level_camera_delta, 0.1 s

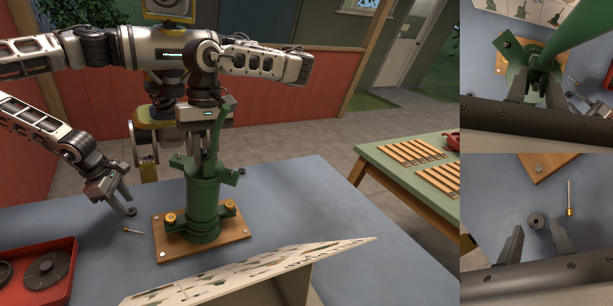R -242 525 436, 38 93 1, 2 0 -100, 40. L -20 309 398, 10 96 -25, -93 0 -36, 26. Base. Camera 570, 6 58 81, 99 -11 0

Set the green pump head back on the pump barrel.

R500500500 L499500500500500500514 B500500500
